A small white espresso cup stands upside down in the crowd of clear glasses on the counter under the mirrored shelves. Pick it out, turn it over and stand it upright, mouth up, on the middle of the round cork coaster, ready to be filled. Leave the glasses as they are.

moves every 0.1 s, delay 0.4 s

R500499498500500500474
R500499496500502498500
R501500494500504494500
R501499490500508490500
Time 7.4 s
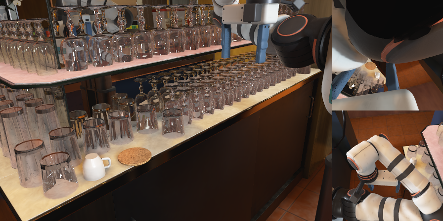C520 R554527401500600500556500417096e548500460

R501498486499511486500
R501498483499515481500
R501498480500518477500
R500497477500519475500
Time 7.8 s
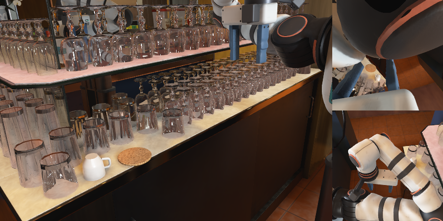C520 R554527400504600500553498416069e548499460

R500496475500520474500
R499496475501520474500
R498496475502520474500
R497495475502519474500
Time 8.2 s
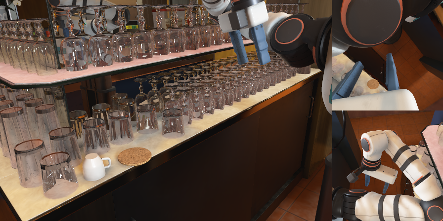C520 R555526393536593495527484405070e545497457

R495495475503519473500
R494496474504519473500
R494496474504519473500
R493496474504519473500
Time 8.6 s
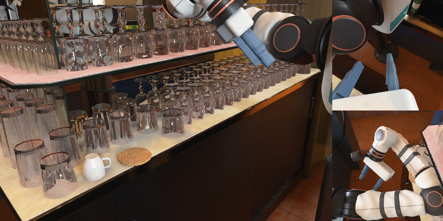C520 R554524382566573482490484402070e539497454

R492496475504519473500
R491496475505518473500
R489496475505518472500
R487497475506518472500
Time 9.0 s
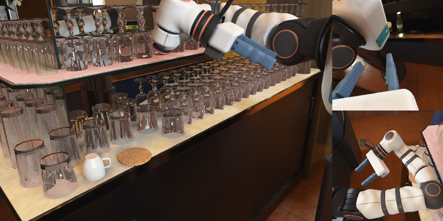C520 R552523373582547467463499407070e535500451

R486497476506518472500
R484498478505518472500
R481499479505518472500
R478499480506518471500
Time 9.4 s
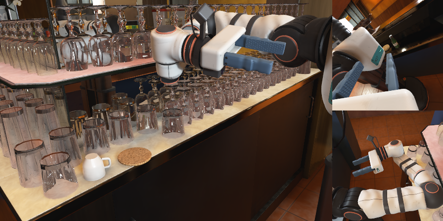C520 R547522362583516446444528422070e533506451

R476500482506517471500
R474502484505517472500
R472504485506517471500
R472507488506516470500
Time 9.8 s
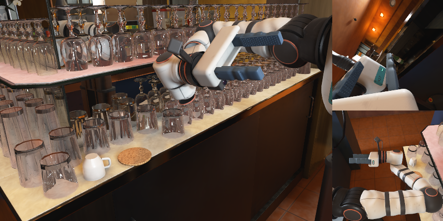C520 R540521353566489426445560442070e533515452

R472509491506516470500
R473512493506515468500
R473514494505514467500
R473516497505514467500
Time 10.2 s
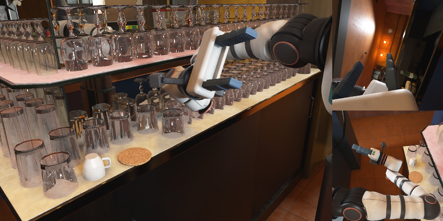C520 R528522346537475411466586462070e537523455

R473518500504514467500
R471520504502515468500
R469522507500516469500
R466524511499518470500
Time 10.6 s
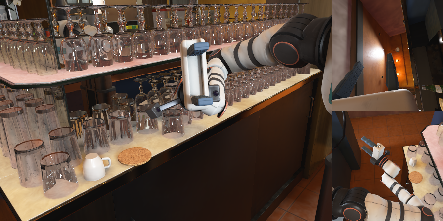C520 R515529343500476403510597476070e544536457

R465526515498519472500
R466528519497521474500
R468530522497522475500
R471531526496523476500
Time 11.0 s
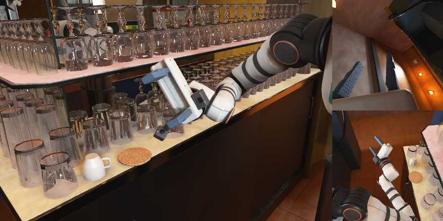C520 R503538345472486405546585474070e555553453

R472533530495524477500
R475534534494525479500
R477533539493527482500
R478533543491527484500
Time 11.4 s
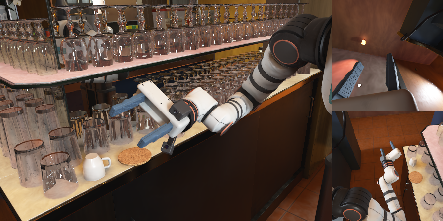C520 R488551354442501418566559454070e564563447

R479533545488527487500
R481531542488524490500
R484526535488518493500
R487519526490513495500
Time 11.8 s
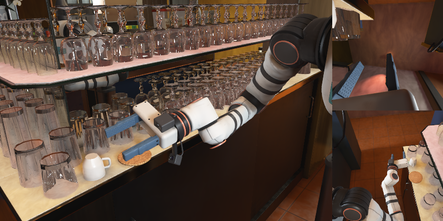C520 R475568371417520448556529422070e568565446

R491514519493509497500
R495509511496505498500
R499503504499502499500
hold
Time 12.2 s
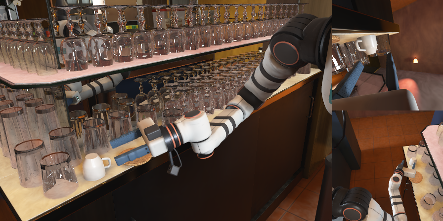C520 R467581388408526472531506405070e567563448

R500499498
hold
hold
hold
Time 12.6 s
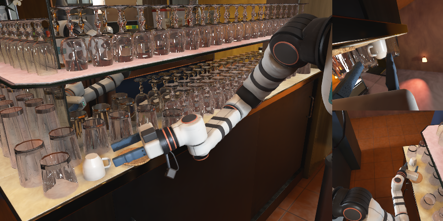C520 R465585393407528476524500403070e566562449

hold
hold
R501499498
hold
R501500498
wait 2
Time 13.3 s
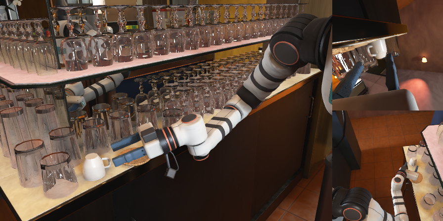C520 R465585393407528477525500403070e566562449

R492504497
R483508495
R478510493
R477510492
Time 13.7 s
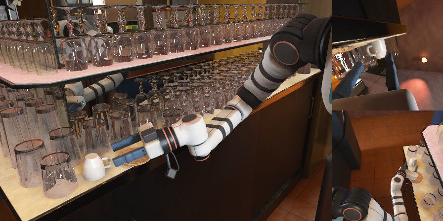C520 R465584392407528477524500403070e566563448

R479509493499500500500
R483507496
R488504498
R491502500
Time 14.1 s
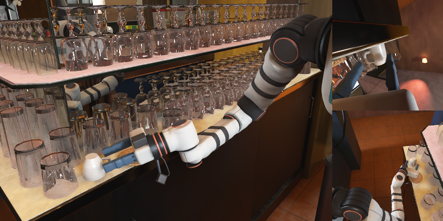C520 R458588390407527476525500403070e565569441

R494501500
R497501500
hold
hold
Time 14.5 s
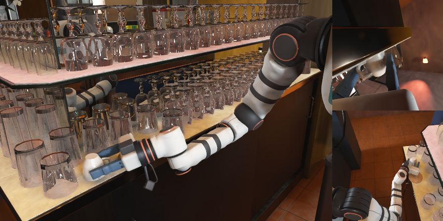C520 R450591389407527476525499403070e561573433

R501499500500501500460
R501499500500500500460
R501499499501500500460
R500500499501500500490
R500499499500500500490
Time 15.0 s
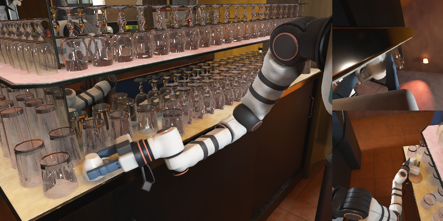C520 R449591389407527476525499403070e560573431

R501496499500500500490
R501492499
R502486500
R502480501
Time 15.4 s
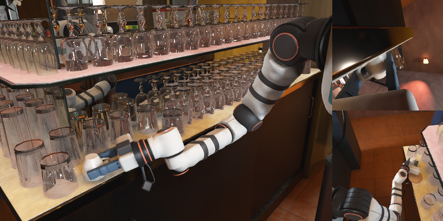C520 R449591389407528477524500403054e560573431

R503478502
R504479502
R503483502
R502488501
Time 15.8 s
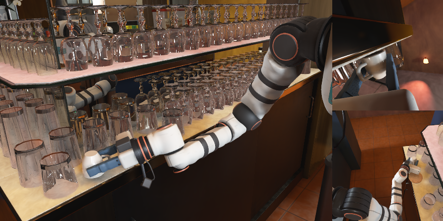C520 R449588389407528477524500403054e560572433

R502494500
hold
hold
hold
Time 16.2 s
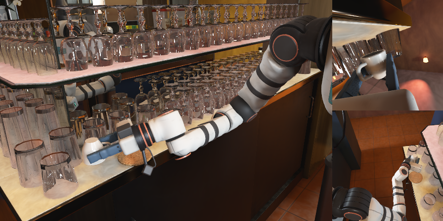C520 R450580390407528476524500403054e558568439

R501500501506502500500
R502501504512504500500
R503502507518505499500
R504503510524507498500
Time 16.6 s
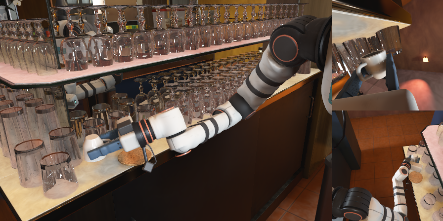C520 R451578391407528477524500403054e558567440

R507505513532507495500
R510506515538507492500
R512506517540505491500
R513506518540502490500
